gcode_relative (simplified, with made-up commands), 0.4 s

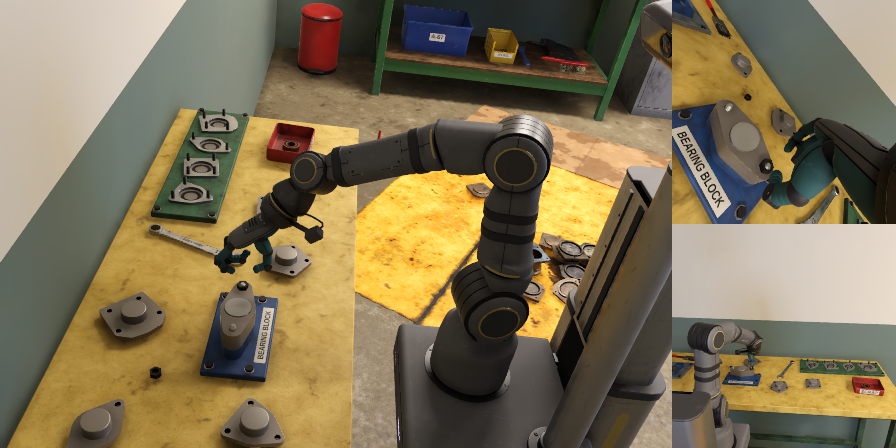R 459 -52 97, 1 1 -100, 97 25 1, 17, tips 14 18 91, 14 60 91, 6 36 62. Base. Camera 350 812 836, -3 -81 -58, -99 -4 11

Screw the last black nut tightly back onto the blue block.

G91 G1 X36.1 Y48.7 Z-0.1 A-0.1 B-0.4 C22.2 S17.5
